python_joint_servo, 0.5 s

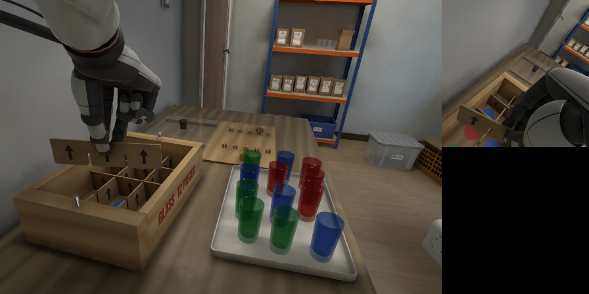R joints -1 46 55 -71 93 79, 806 -145 178, 15 -9 -98, -7 -99 8, 0, tips 21 57 176, 33 76 178, 8 77 178, -14 61 79, -31 59 72. Torso joints 475. Base. Camera 626 284 376, -5 -91 -42, -100 3 6
arm.servo_j([-0.015, 0.806, 0.956, -1.239, 1.622, 1.378])
arm.gripper.move(0.000)
arm.move_thumb(0.021, 0.057, 0.176)
arm.move_index(0.033, 0.076, 0.178)
arm.move_middle(0.008, 0.077, 0.178)
arm.move_ring(-0.014, 0.061, 0.079)
arm.move_little(-0.031, 0.059, 0.072)
torso.move(0.475)
base.move(0.000, 0.000, 0.000)

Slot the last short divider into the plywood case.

arm.servo_j([-0.016, 0.827, 0.952, -1.229, 1.611, 1.406])
arm.move_thumb(0.022, 0.071, 0.171)
arm.move_index(0.032, 0.070, 0.176)
arm.move_middle(0.008, 0.070, 0.175)
arm.move_ring(-0.014, 0.062, 0.079)
arm.move_little(-0.030, 0.059, 0.072)
